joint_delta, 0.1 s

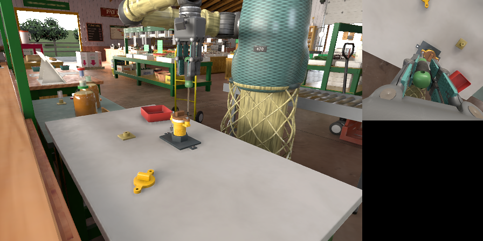R joints 94 40 91 104 -86 -93 76, 730 -112 256, 0 0 -100, -20 -98 0, 28. Torso joints 701. Camera 1374 209 331, -84 -45 -32, -48 88 2

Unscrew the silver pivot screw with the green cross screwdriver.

R504500494501502504750487
